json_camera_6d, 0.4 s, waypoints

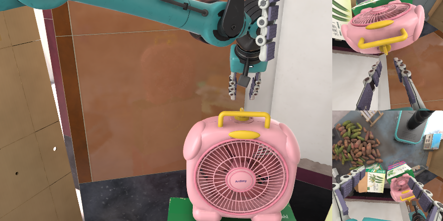R 187 -54 414, 2 91 41, -74 -26 62, 116. L 209 -48 885, 10 56 82, -99 0 12, 37. Camera 1264, -2 -91 -41
{"right": {"position": [0.187, -0.054, 0.414], "rotation": [-0.672, 0.313, -0.672, -0.741, -0.261, 0.619], "gripper": 0.116}, "left": {"position": [0.209, -0.048, 0.885], "rotation": [-0.062, 0.830, -0.554, -0.993, 0.003, 0.116], "gripper": 0.037}}

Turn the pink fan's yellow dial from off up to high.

{"right": {"position": [0.187, -0.054, 0.414], "rotation": [-0.672, 0.312, -0.672, -0.741, -0.261, 0.619], "gripper": 0.116}, "left": {"position": [0.211, -0.014, 0.903], "rotation": [-0.062, 0.830, -0.554, -0.993, 0.003, 0.116], "gripper": 0.037}}
